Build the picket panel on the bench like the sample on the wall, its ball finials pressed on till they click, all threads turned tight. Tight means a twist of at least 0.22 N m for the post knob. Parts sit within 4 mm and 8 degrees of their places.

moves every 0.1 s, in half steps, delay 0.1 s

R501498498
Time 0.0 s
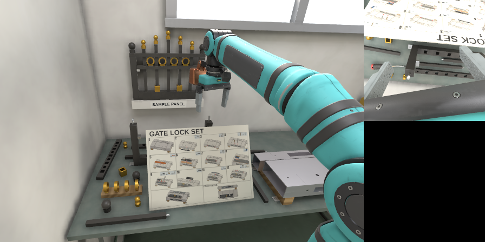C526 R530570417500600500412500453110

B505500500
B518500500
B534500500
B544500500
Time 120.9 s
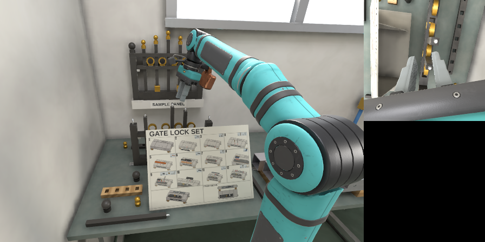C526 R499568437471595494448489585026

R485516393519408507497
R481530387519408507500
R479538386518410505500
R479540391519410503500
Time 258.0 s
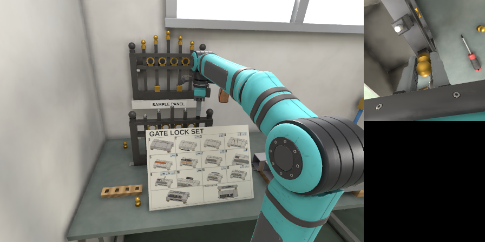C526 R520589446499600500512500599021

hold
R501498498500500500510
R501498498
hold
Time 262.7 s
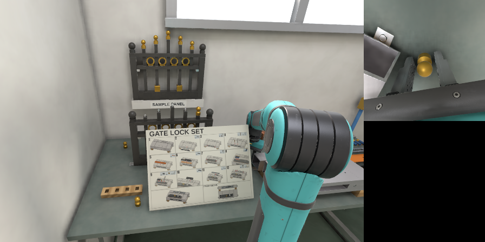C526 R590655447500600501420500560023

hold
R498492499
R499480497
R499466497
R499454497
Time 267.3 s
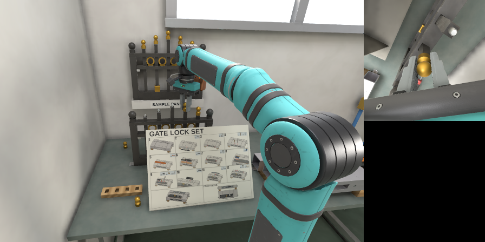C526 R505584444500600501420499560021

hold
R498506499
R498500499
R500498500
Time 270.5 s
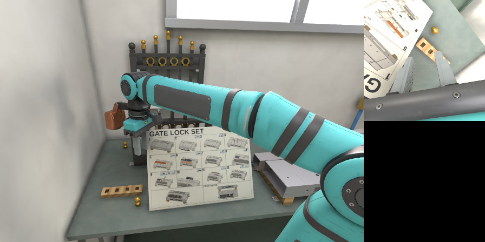C526 R465603385500600494463494407034

R476658445510424503500
R483658458508438502500
R491640473504456502500
R497614485502472501500
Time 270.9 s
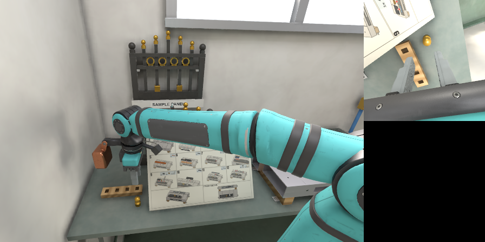C526 R461628377500600500505500400034

R499572493
hold
hold
hold
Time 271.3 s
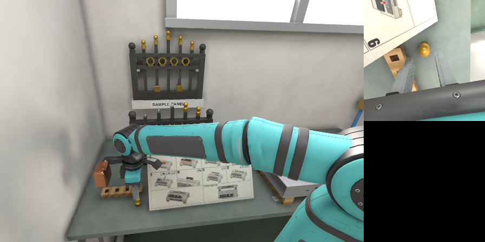C526 R461640375500600500514500401034

hold
hold
hold
R502498501
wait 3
R503514499
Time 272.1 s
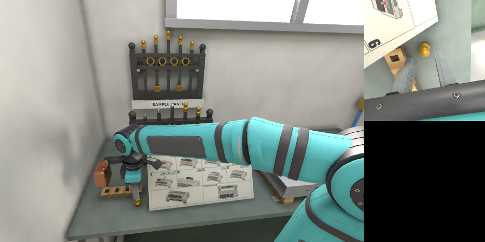C526 R461640376500600500514500401034

R501532498
R500554500
R500566500500498500500
R501560498
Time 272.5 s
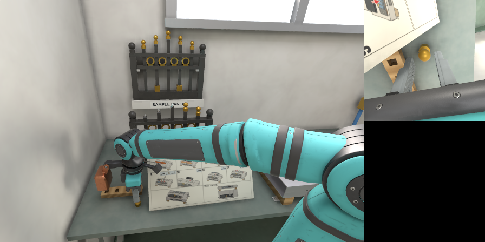C526 R461646376500600500514500401034

R501548498
R501530498
R501520498
hold
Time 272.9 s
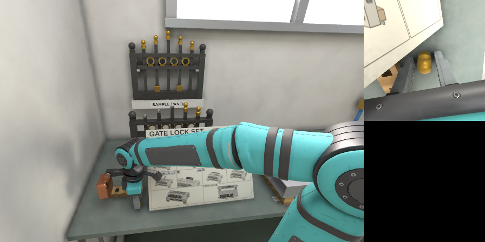C526 R460653376500600500514500401034

R501506498
hold
R503500499500500500466
hold
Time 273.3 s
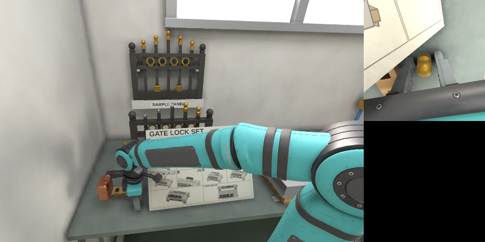C526 R460655376500600500514500401034

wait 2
R500496500
R500486500
R500472500
R503458499
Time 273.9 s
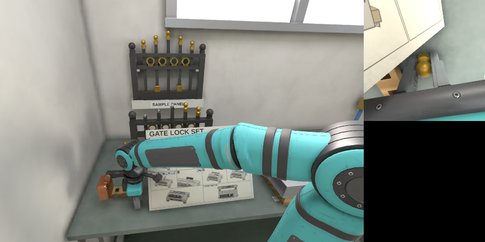C526 R460655376500600500514500401021

R503452499
R503462499
hold
hold
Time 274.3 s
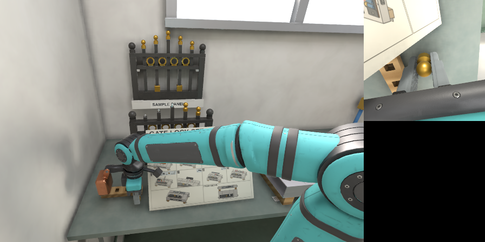C526 R460648376500600500514500401021

hold
hold
R499474515
R496448534
R494414560502500501500
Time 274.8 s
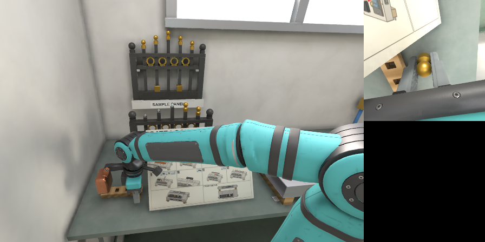C526 R460647376500600500514500401021

R492392577
R490376589
R490368594
R490364598
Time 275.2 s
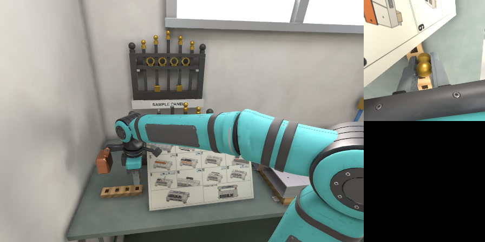C526 R459632387500600500514500401021

R492362599503500499500
R494366600502500496500
R499368603501500494500
R506378611
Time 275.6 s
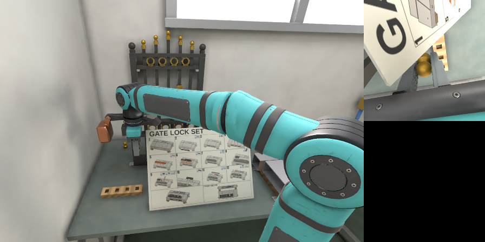C526 R457610403500600501514501401021

R513384619
R519394622500500500500
R518400619501500503500
R517416603
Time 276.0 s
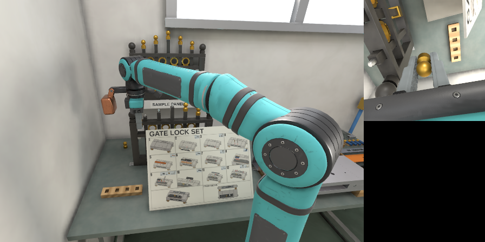C526 R459591422502600500514500401021

R513434581501500503500
R509458549
hold
R504492506
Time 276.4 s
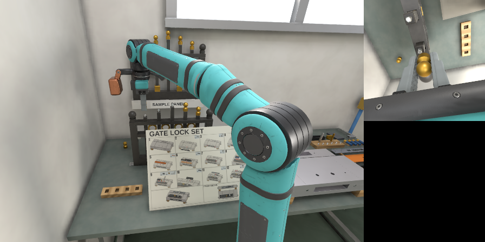C526 R461579436500600500514500401021

hold
hold
hold
R500514500
R500532500
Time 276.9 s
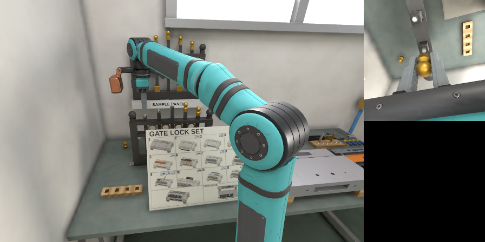C526 R461579437500600501514501401021

R500542500
R501542498
R501534498
R501528498
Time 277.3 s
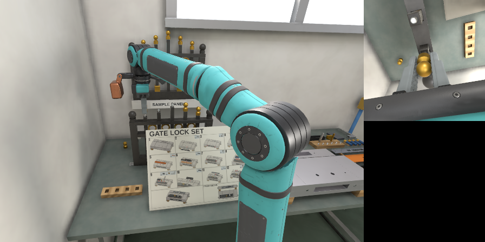C526 R461585438500600500514500401021

R503524499
R503522499
R503520499
R501516498
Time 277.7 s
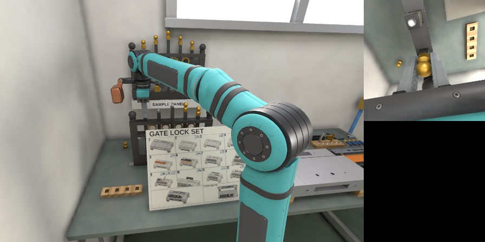C526 R461589438500600500514500401021

R501516498
hold
R500508500
R500498500
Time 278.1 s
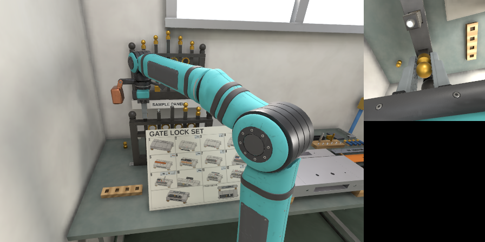C526 R461590437500600501515501401021

hold
hold
R503496499
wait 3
R503496499500500500510
hold
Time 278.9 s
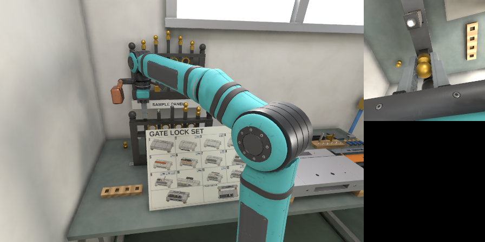C526 R461590438500600500514500401021

hold
R501498498
R501494498
R501468498
R501436498502502501500
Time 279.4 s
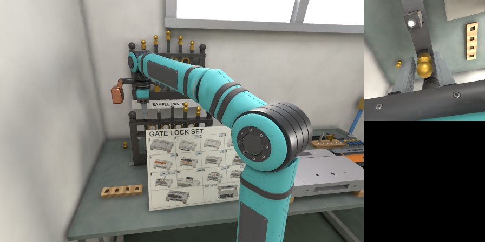C526 R461590438500600500514500401031

R498410499508516502500
R491404500514532503500
R469420500524552510500
R441448497531564518500
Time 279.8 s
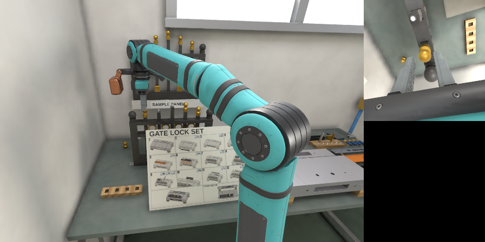C526 R460578438500600504508504400031

R403490493537572528500
R376528493539574533500
R365568496536576530500
R371600502533580524503
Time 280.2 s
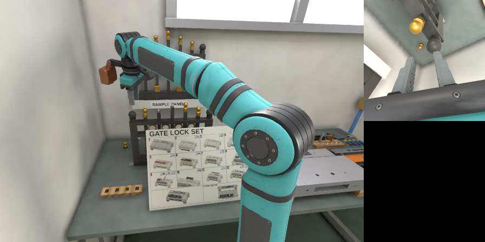C526 R447574437493597523469520407031

R394630509528582519500
R418650512528582519500
R442660522529580522500
R457664532532578525500
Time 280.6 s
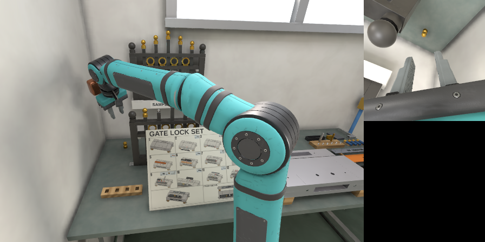C526 R429592439497591542429528435034

R471662548534576531500
R481660564534572535500
R491650579535566538500
R498638589534558540500
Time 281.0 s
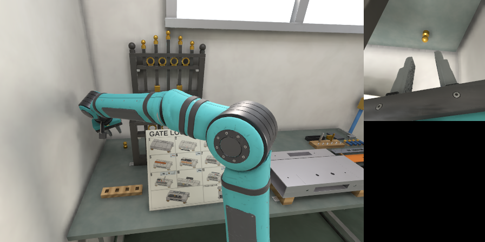C526 R422619446505582557406523476034

R504614585529548535500
R507586573524536528500
R507550548515522519500
R505522525
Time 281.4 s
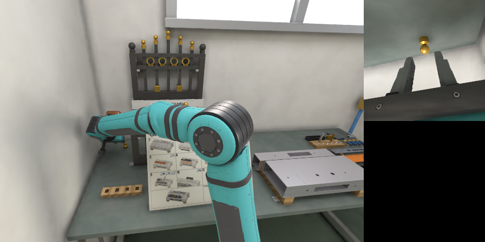C526 R422640459509573568400505508034

hold
hold
hold
R503508511
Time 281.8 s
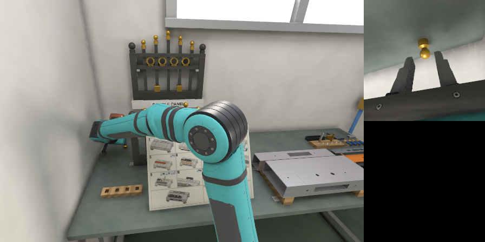C526 R422643463509571570401500512034

R505520525
R508536542
R509546552
R509542547
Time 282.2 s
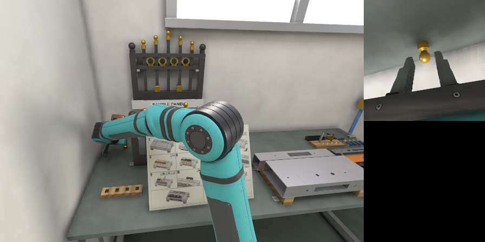C526 R423646467509571570401500512034

R508534538
R507520526
R505512516
R504506509
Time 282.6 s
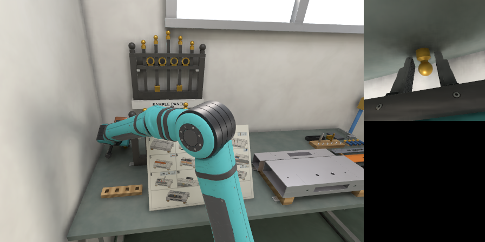C526 R424652473509571570401500512034

R503500504
hold
hold
R503498499500500500466
hold
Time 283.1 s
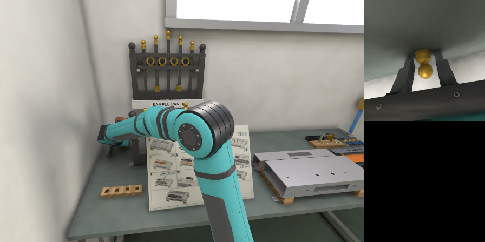C526 R424653474509571570401500512034

hold
hold
R503490499
R503480499
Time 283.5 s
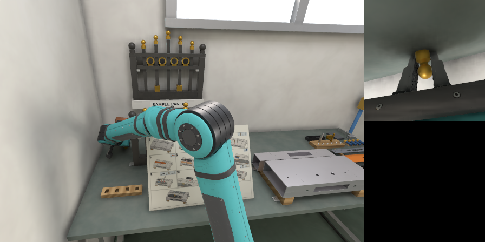C526 R424653474509571570401500512021

R502464501
R500452500
R500454500
hold
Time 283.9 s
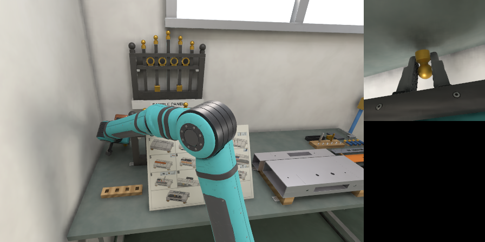C526 R424648474509571570401500512021

R503486499
R503494499
hold
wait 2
R494470490505496503500
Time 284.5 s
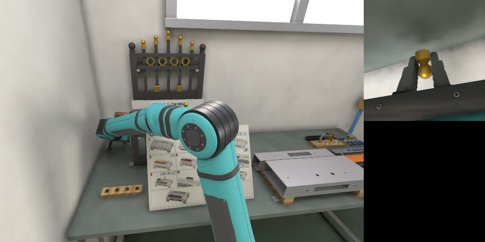C526 R424646474509571570401500512021

R485440481510492503500
R475398465515486505500
R471368456520484506500
R472350450521482506500
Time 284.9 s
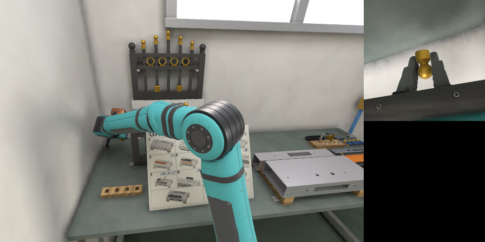C526 R421636471504567574400498507021

R474340446521482506500
R483338446521484504500
R493336447519488503500
R516338450513494500500
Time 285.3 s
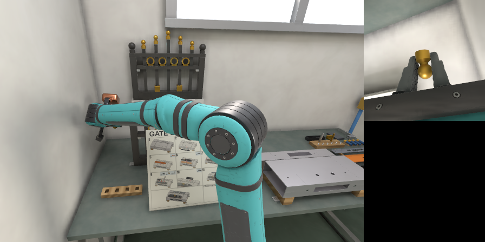C526 R417611462495558582400495497021

R542344454506500496500
R579362459495510493500
R611382467488518489500
R642412476480526486500
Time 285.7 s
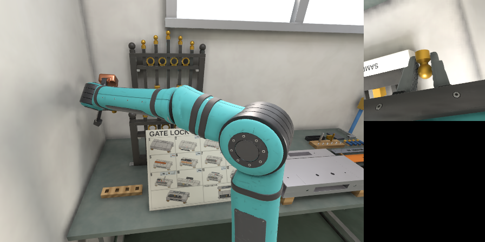C526 R424587455497556583400498498021

R660434481477530484500
R671454482474532485500
R673464478477528488500
R665468467482518495500
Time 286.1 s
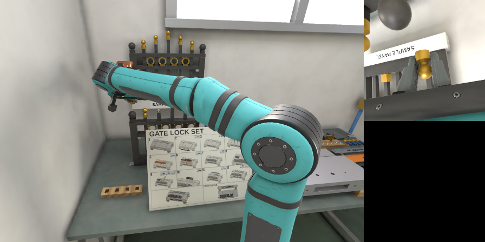C526 R449576452514565575401506513021

R650470457489506503500
R621476452495496511500
R590484452499490515500
R553492466501490512500
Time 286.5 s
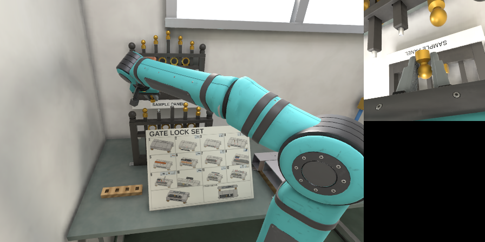C526 R472572445515570570401505516021

hold
hold
hold
hold
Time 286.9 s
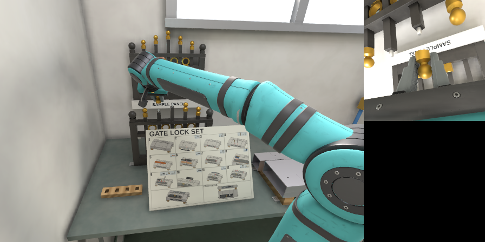C526 R476572443510570571401501513021

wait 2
R503516499
R502532501
R502542501
R500540500
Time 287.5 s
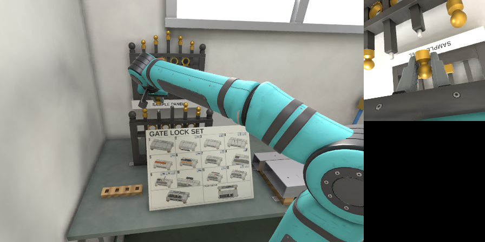C526 R476573443510570571401501513021

R501532498
R501528498
R501522498
R501520498
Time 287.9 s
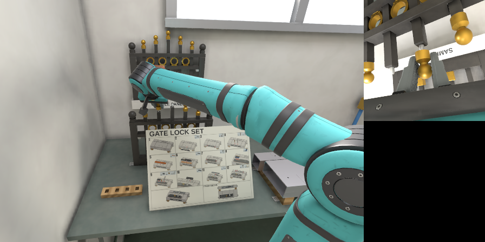C526 R476580443510570571401501513021

R501518498
R501514498
R503512499
hold
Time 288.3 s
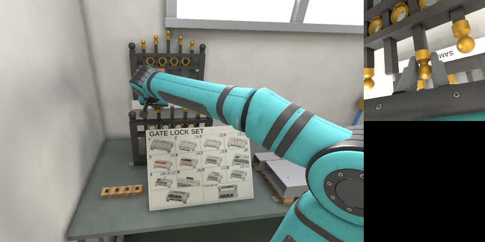C526 R476582443509570571401501513021

R502506501
R501502503
hold
R502500501
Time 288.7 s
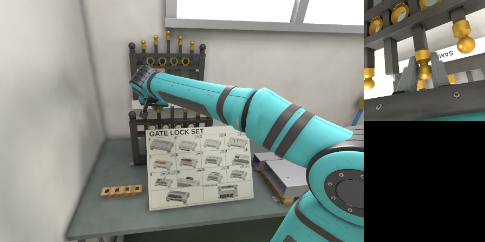C526 R476582443510570571401501513021

hold
hold
R501498498
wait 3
R504498497500500500510
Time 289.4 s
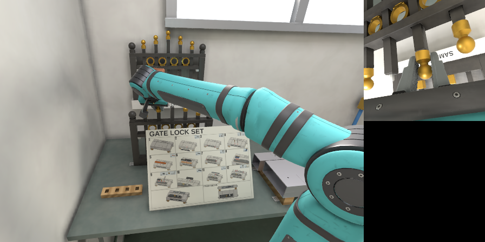C526 R476582443510570571401501513021

hold
hold
R501496498
R500490491
R496472473
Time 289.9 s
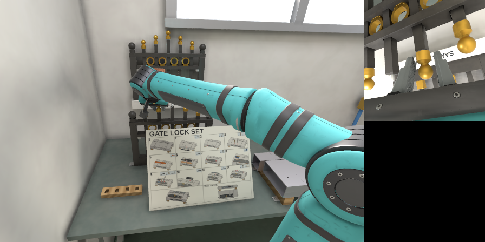C526 R476582443510570571401501513031

R496454455500498500500
R499442445496490494500
R510442458493476487500
R533446488487458478500
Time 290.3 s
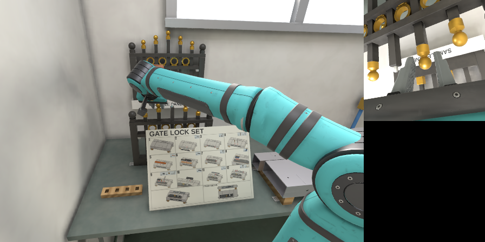C526 R475577437509570571401502511031

R560456524485444472500
R584468556487434469500
R600478576491430469500
R612490589496430469500
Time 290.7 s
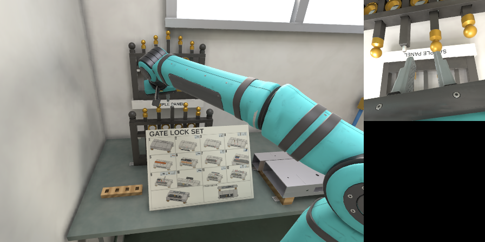C526 R483570439501575566403515484031

R619502592498430470503
R623520594498430465500
R626536591495432461500
R626556587491432455500
